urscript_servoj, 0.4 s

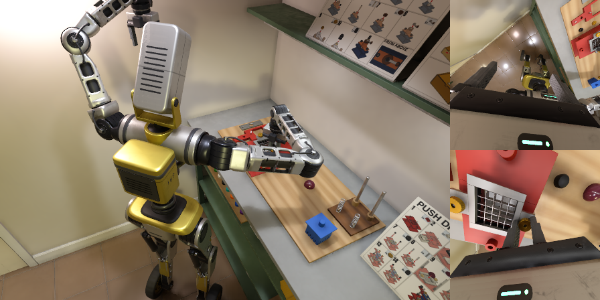R joints 62 68 -63 108 81 -94 50, 410 -336 128, 0 0 -100, -23 -97 0, 23. L joints 168 25 -135 71 151 -115 31, 343 211 567, 0 0 -100, 0 -100 0, 110. Torso joints 477. Base. Camera -580 -469 987, 70 27 -66, 36 -93 0
servoj([1.0861, 1.1865, -1.0945, 1.8791, 1.4053, -1.6441, 0.8774]) # right
rq_move(202) # right
servoj([2.9289, 0.4347, -2.3518, 1.2363, 2.6346, -2.0128, 0.5480]) # left
rq_move(0) # left
set_torso([0.477])
set_base([0.000, 0.000, 0.0000])

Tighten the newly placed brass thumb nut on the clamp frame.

servoj([1.0497, 1.1777, -1.0538, 1.8802, 1.3972, -1.6555, 1.8463]) # right
rq_move(255) # right
servoj([2.9272, 0.4347, -2.3522, 1.2356, 2.6340, -2.0121, 0.5473]) # left
set_base([0.000, 0.000, -0.0003])
